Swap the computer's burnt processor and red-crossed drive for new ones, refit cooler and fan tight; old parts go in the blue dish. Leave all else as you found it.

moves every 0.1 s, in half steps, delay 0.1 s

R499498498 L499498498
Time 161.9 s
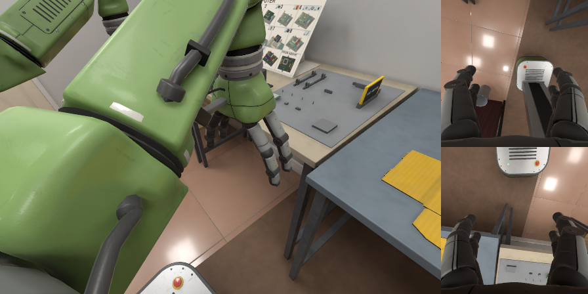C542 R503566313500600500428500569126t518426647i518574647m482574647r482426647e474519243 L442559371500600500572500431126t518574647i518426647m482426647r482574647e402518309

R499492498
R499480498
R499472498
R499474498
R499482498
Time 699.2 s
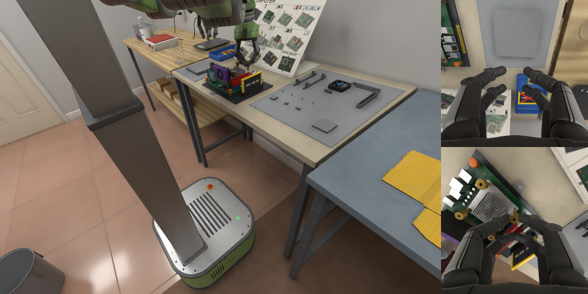C542 R517579460500600500598500483009t518487646i518513646m482506643r482495643e498517386 L476563526500600500443500582028t518522646i518478647m482477647r482522646e444518458

hold
hold
R500502496
R501506497
R501508497
R499506498
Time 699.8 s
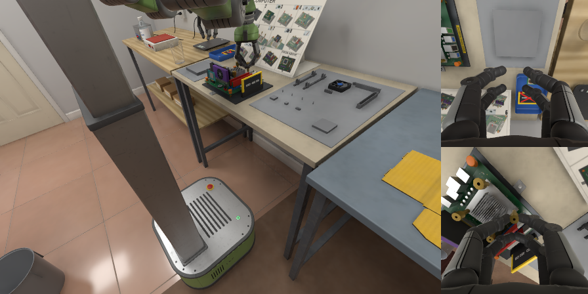C542 R517581460500600500598500483009t518487646i518513646m482506643r482495643e498518385 L476563526500600500443500582028t518522646i518478647m482477647r482522646e444518458

R498508496
R498508496
R501508497
R501506497
hold
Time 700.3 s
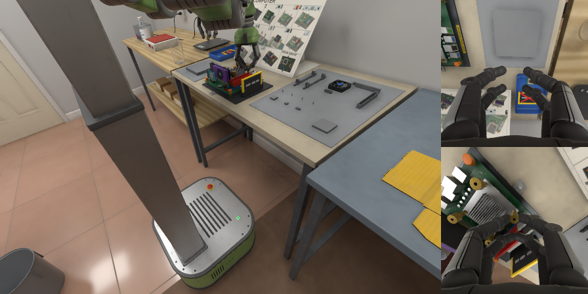C542 R517583460500600500598500483009t518488646i518513646m482506643r482495643e498519385 L476563526500600500443500582028t518522646i518478647m482477647r482522646e444518458

hold
R492500502500550500500
R486496504500598500500
R484496508500620500500
R487496510500622500500t501514494i500482492
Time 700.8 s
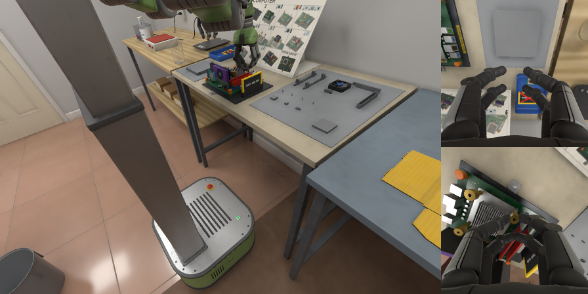C542 R516583461500600500587500450009t518487646i518513646m482506643r482495643e498520386 L476563526500600500443500582028t518522646i518478647m482477647r482522646e444518458

R491496513500622500500
R494496516500620500500
R499498516502620499500
R501498515502622499500
R507496514500622500500
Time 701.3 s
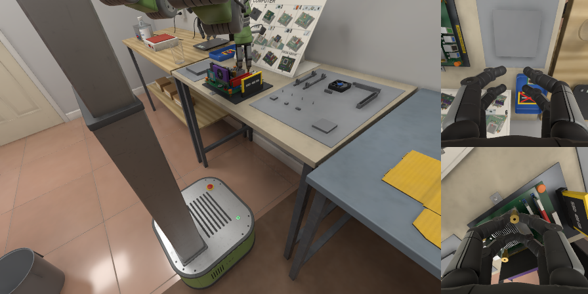C542 R514583465500600500495500400009t518488646i518513646m482506643r482495643e498522389 L476563526500600500443500582028t518522646i518478647m482477647r482522646e444518458

R510496513500622500500
R513498509500620500500
R514498507502622499500
R517496503500622500500
R518498500500622500500
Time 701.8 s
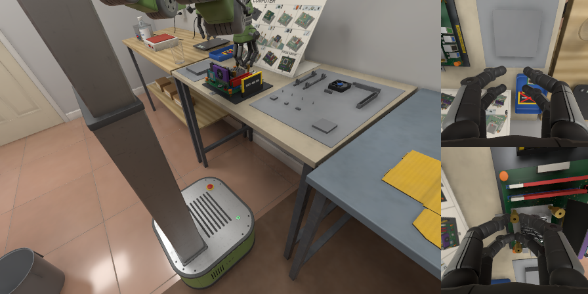C542 R517583469500600500408500461009t519488646i518513646m482506643r482495643e499524393 L476563526500600500443500582028t518522646i518478647m482477647r482522646e444518458

R518498496500620500500
R516496492500620500500
R515498489500622500500
R513498485500622500500
R509496481500622500500
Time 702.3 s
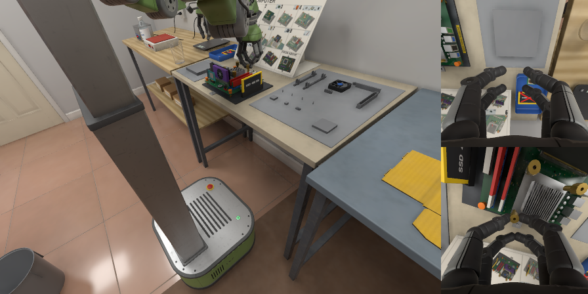C542 R521583468500600500424500565009t519488646i518513646m482506643r482495643e501526393 L476563526500600500443500582028t518522646i518478647m482477647r482522646e444518458

R504498480500620500500
R501498479500620500500
R500498480500614500500t500510495i500486494m500492496r500508496
R499498487500574500500t500503499i500495498m500497499r500503499
R498498496498520501500t500499500i500501500m500501500r500499500
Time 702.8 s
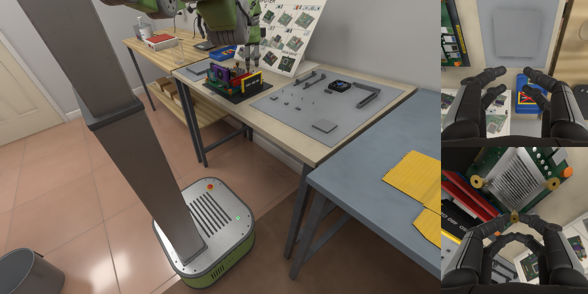C542 R523583464500600500522499598010t519488646i518513646m482506643r482494643e501529390 L476563526500600500443500582028t518522646i518478647m482477647r482522646e444518458

R500498504500456500500t500499500i500501500m500501500r500499500
R501498513500406500500t500499500i500502500m500502500r500498500
R499498516500382500500t500498500i500502500m500502500r500498500
R494498516500378500500t500497500i500503500m500503500r500497500
R491498513500380500500t500497499i500502500
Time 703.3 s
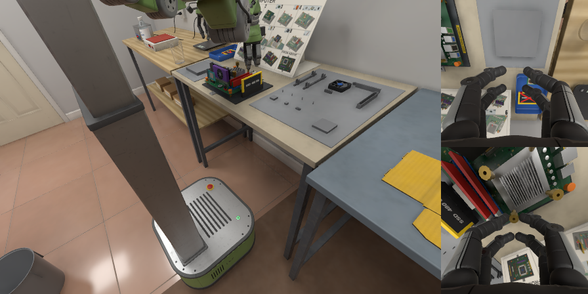C542 R523583466500600500478500598016t519484647i518516647m482508643r482492644e501528392 L476563526500600500443500582028t518522646i518478647m482477647r482522646e444518458

R487498510500380500500m500504501r500495501
R486498507500378500500t500499500i500501500m500506502r500494502
R484498503500378500500m500506502r500494502e495484504 Le501502502
R482500500500378500500m500505502r500495502
R481500498500380500500
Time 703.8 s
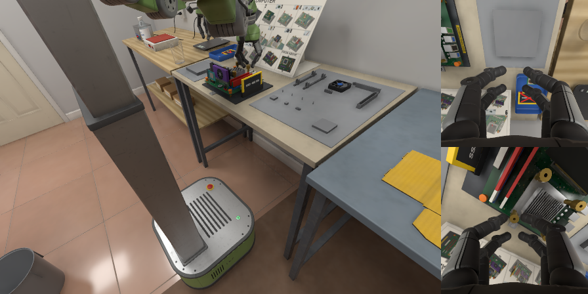C542 R519583469500600500403500524021t519481646i518518647m482515645r482485645e500524394 L476563526500600500443500582028t518522646i518478647m482477647r482522646e444518458

R481500493501380502500m500502501
R483498488501378502500
R486498484500380500500r500499500
R488498484502380499500
R491498482500378500500
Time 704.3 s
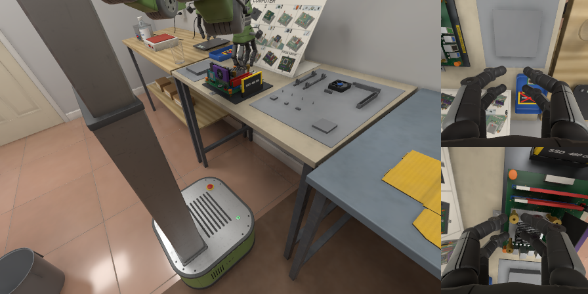C542 R515583468500600500435500424021t519481647i518518647m482518646r482482646e498523392 L476563526500600500443500582028t518522646i518478647m482477647r482522646e444518458

R494500478500378500500
R500498480500380500500
R503500479500380500500
R509498481500378500500
R512498483500378500500t500503500i500498500m500498500r500502500
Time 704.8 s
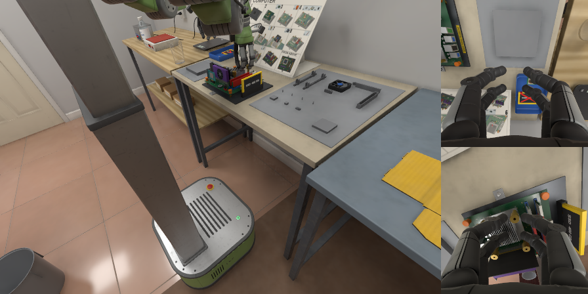C542 R514583463500600500539500408021t519481647i518518647m482518646r482482646e498522387 L476563526500600500443500582028t518522646i518478647m482477647r482522646e444518458

R516498486500380500500t500503499i500496499m500496499r500504499
R515500489500388500500t500507498i500490497m500490497r500509497
R508498494500430500500t500504500i500496500m500497500r500503500
R503498496500474500500t500498501i500502501m500498501r500502501
R501500497500496500500t500499500i500499500m500502501r500498501
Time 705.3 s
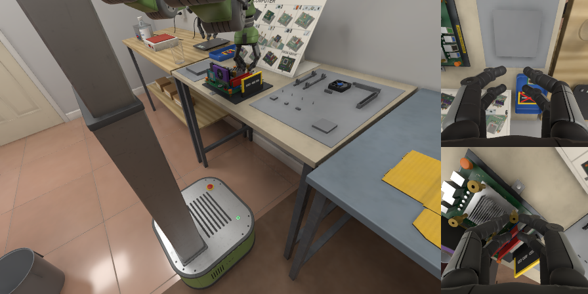C542 R517583460500600500598500480012t519486646i518514646m482511645r482488645e498520385 L476563526500600500443500582028t518522646i518478647m482477647r482522646e444518458

Rt500505498i500491497m500494498r500506498
Rt500512496i500483493m500485494r500514494
Rt500514494i500480491m500483492r500517492
R497498499500508500500r500512494
R491496500500550500500t500513495r500512495
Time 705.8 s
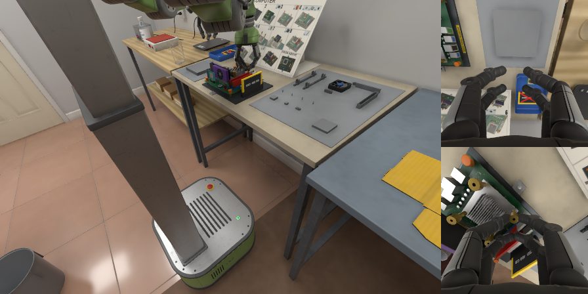C542 R518583460500600500598500482010t519487646i518513646m482505643r482494643e498520385 L476563526500600500443500582028t518522646i518478647m482477647r482522646e444518458

R486496504502594499500m500489495
R486498507502616499500
R487498510500620500500
R491498513500622500500
R494498516500622500500
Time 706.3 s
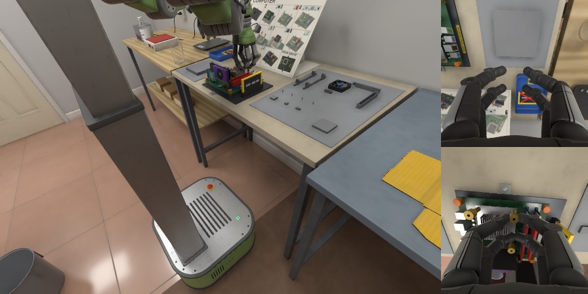C542 R515583462500600500556500417009t519487646i518512646m482505644r482494643e498522387 L476563526500600500443500582028t518522646i518478647m482477647r482522646e444518458

R499498516500620500500
R502498514502620499500
R507498514502622499500
R510498513500622500500
R514496511500622500500
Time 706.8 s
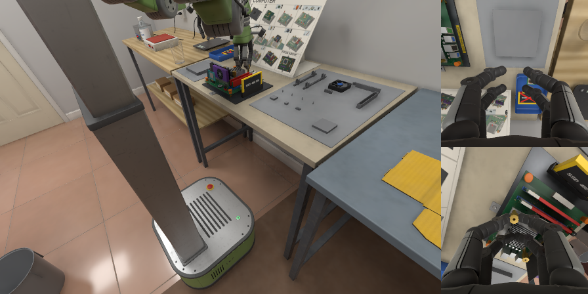C542 R514583467500600500451500413009t519487646i518513646m482505644r482494644e498524391 L476563526500600500443500582028t518522646i518478647m482477647r482522646e444518458

R515498508500620500500
R517498503500620500500
R519496498502622499500
R518498496502622499500
R516498492500622500500
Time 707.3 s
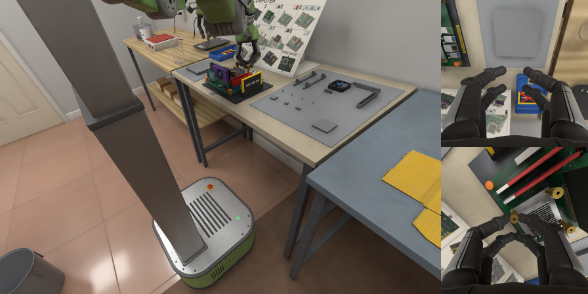C542 R519583469500600500400500505009t519487646i518513646m482505644r482494644e500524394 L476563526500600500443500582028t518522646i518478647m482477647r482522646e444518458

R515498489500620500500
R513498485500620500500
R509498482500620500500
R506498480500622500500
R501498479500622500500
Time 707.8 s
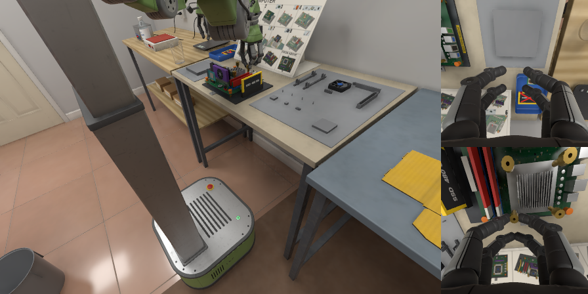C542 R522583467500600500460500592009t519487646i518513646m482505644r482494644e501527392 L476563526500600500443500582028t518522646i518478647m482477647r482522646e444518458

R500498480500612500500t500510496i500485494m500491496r500508496
R498498486500572500500t500503499i500495499m500497499r500503499
R497498495500518500500t500499500i500501500m500501500r500499500
R500498504500454500500t500499500m500501500r500499500
R501498513500406500500t500498500i500501500m500502500r500498500
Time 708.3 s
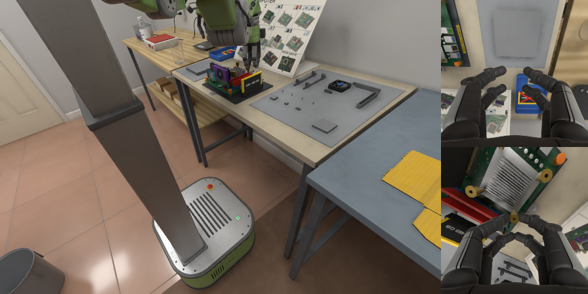C542 R523583463500600500532500595012t518486647i518514647m482506644r482493644e501529389 L476563526500600500443500582028t518522646i518478647m482477647r482522646e444518458

R499498516500382500500t500498500i500502500m500502500r500498500
R494498516500378500500t500497500i500503500m500503500r500497500
R491498513500378500500
R487500510500378500500m500506501r500495501
R486498509500380500500m500507502r500494502
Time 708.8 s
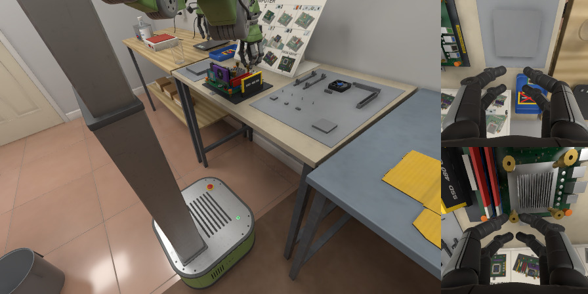C542 R522583468500600500438500579019t519482647i518517647m482510644r482490644e501526393 L476563526500600500443500582028t518522646i518478647m482477647r482522646e444518458

R484498503500380500500m500506502r500494502
R482498500500378500500m500504502
R480500496500378500500m500503501r500497501
R481498493500380500500
R484498490500380500500
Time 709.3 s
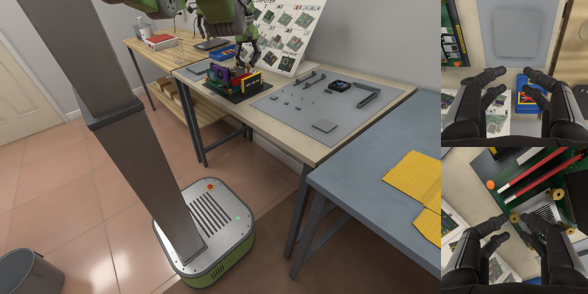C542 R517583469500600500402500480020t519482647i518518647m482517647r482483646e500524394 L476563526500600500443500582028t518522646i518478647m482477647r482522646e444518458

R487498486500378500500
R487500482500378500500
R491498480500378500500
R495498480500380500500
R500498480500380500500
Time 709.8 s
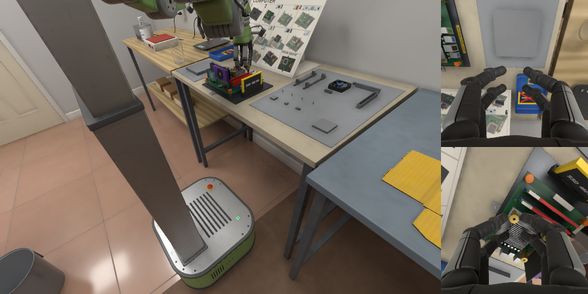C542 R514583466501600500474500403020t519482647i518518647m482518647r482482647e498524390 L476563526500600500443500582028t518522646i518478647m482477647r482522646e444518458

R504500480500380500500
R509500481500378500500
R512498483500378500500t500502500i500498500m500498500r500502500
R514498487498378501500t500504498i500494498m500494498r500506498
R515498489500388500500t500502500i500498500m500497500r500502500
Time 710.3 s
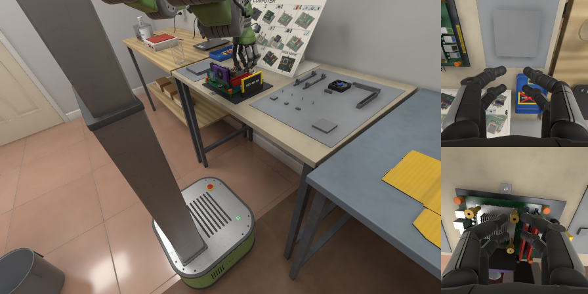C542 R515583461500600500575500434019t519482647i518518647m482518647r482482647e498523386 L476563526500600500443500582028t518522646i518478647m482477647r482522646e444518458

R509500491500430500500t500504500i500496500m500495500r500504500
R503498496500474500500i500501501r500503501
Rt500502499i500497499m500497499r500503499
Rt500506497i500489495m500491496r500509496
Rt500511495i500481492m500485493r500515493
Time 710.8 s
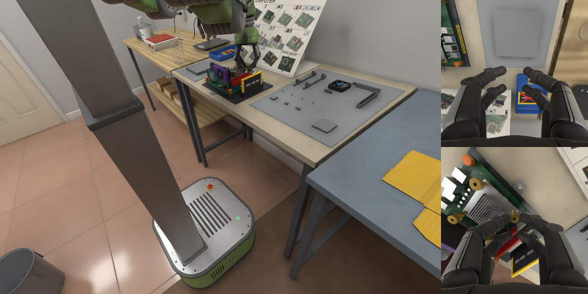C542 R517583460500600500598500482013t519486647i518515647m482512646r482488646e498521385 L476563526500600500443500582028t518522646i518478647m482477647r482522646e444518458

Rt500512495i500481491m500485493r500514493
R499498498500508500500t500513495i500480492r500512495
R494498501500550500500i500481492m500488495
R486498504502594499500
R486498507502616499500
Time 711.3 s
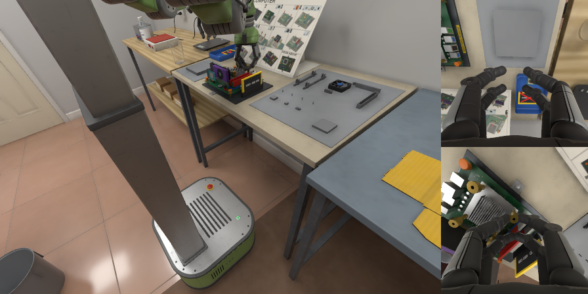C542 R517583460500600500595500467010t518487646i518512646m482506643r482494643e498522386 L476563526500600500443500582028t518522646i518478647m482477647r482522646e444518458

R487498510500620500500
R491498513500622500500
R494500516500622500500
R499498516500622500500
R503498516500620500500
